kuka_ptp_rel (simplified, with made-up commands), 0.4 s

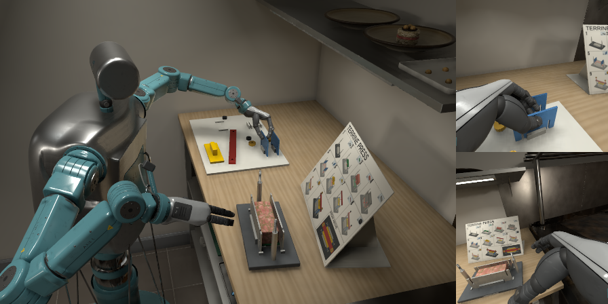R joints -4 71 43 132 92 -66 66, 420 -302 270, 20 74 -65, 97 -26 0, 96, tips 15 -12 123, 24 105 124, 6 106 125. L joints 73 86 -79 86 124 -30 10, 533 473 80, 22 -61 -76, -94 -33 0, 8, tips 15 -35 124, 24 -59 125, 6 -58 125. Torso joints 287. Base. Camera 565 -1090 893, -10 86 -50, 99 12 0

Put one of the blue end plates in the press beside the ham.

L: PTP_REL {A1 -0.19, A2 -0.03, A3 -0.04, A4 -0.08, A5 0.29, A6 0.15, A7 -0.34}
L: GRIP(0.0)
L: SET_thumb({thumb_x 0.1, thumb_y -3.4, thumb_z 0.0})
L: SET_index({index_x 0.6, index_y 6.0, index_z 0.3})
L: SET_middle({middle_x 0.0, middle_y 5.4, middle_z 0.5})
